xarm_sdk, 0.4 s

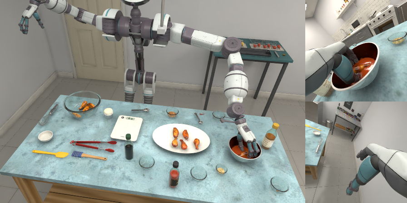R 191 -740 448, 1 0 -100, 94 -34 1, 119, tips 21 -14 152, 30 130 154, 6 130 155. L 630 838 35, 26 22 -94, -77 -53 -34, 45, tips 21 -25 152, 30 -91 154, 6 -91 155. Base. Camera 1605 468 1060, -78 -16 -61, -22 97 3
right.set_servo_cartesian([191.1, -740.4, 448.2, 179.5, -0.3, 70.3])
right.set_gripper_position(850)
right.move_thumb(21.3, -13.7, 151.9)
right.move_index(29.9, 129.6, 153.6)
right.move_middle(5.8, 130.3, 154.5)
left.set_servo_cartesian([630.2, 837.7, 35.1, -160.1, 2.0, -54.7])
left.set_gripper_position(325)
left.move_thumb(21.5, -25.2, 152.2)
left.move_index(30.2, -91.2, 154.4)
left.move_middle(5.5, -90.8, 154.6)
base.move(0.0, 0.0, 0.0)

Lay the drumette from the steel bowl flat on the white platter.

right.set_servo_cartesian([192.0, -739.9, 448.5, 179.5, -0.2, 70.3])
right.move_thumb(21.2, -13.5, 151.9)
right.move_index(30.0, 129.5, 153.6)
right.move_middle(5.7, 130.2, 154.5)
left.set_servo_cartesian([630.8, 829.2, 27.3, -174.0, 7.9, -47.7])
left.set_gripper_position(309)
left.move_thumb(21.4, -28.2, 153.2)
left.move_index(30.2, -88.2, 154.4)
left.move_middle(5.6, -88.5, 154.5)
